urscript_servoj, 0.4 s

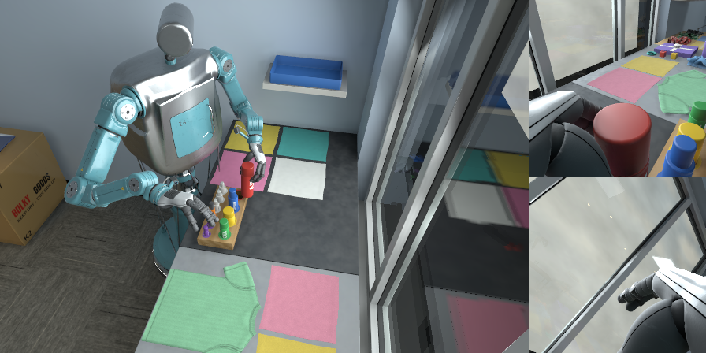R joints 14 50 2 122 26 -40 29, 558 -350 383, 74 7 -67, 66 6 74, 96, tips 15 -12 123, 21 106 124, 4 106 125. L joints 0 27 -25 131 30 -60 46, 362 61 162, -6 -64 -77, -100 10 0, 46, tips 15 -15 124, 21 -75 125, 4 -76 125. Torso joints 358. Base. Camera 1104 -778 1193, -45 58 -68, 78 63 2
servoj([0.2481, 0.8669, 0.0403, 2.1281, 0.4500, -0.7001, 0.4995]) # right
rq_move(0) # right
set_thumb([0.015, -0.012, 0.123]) # right
set_index([0.021, 0.106, 0.124]) # right
set_middle([0.004, 0.106, 0.125]) # right
servoj([0.0043, 0.4643, -0.4341, 2.2781, 0.5267, -1.0539, 0.8067]) # left
rq_move(134) # left
set_thumb([0.015, -0.015, 0.124]) # left
set_index([0.021, -0.075, 0.125]) # left
set_middle([0.004, -0.076, 0.125]) # left
set_torso([0.358])
set_base([0.000, 0.000, 0.0000])

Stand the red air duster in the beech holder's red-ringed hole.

servoj([-0.0455, 0.4662, -0.4958, 2.3355, 0.4838, -1.0664, 0.7842]) # left
rq_move(173) # left
set_thumb([0.016, -0.031, 0.122]) # left
set_index([0.020, -0.064, 0.123]) # left
set_middle([0.004, -0.070, 0.124]) # left
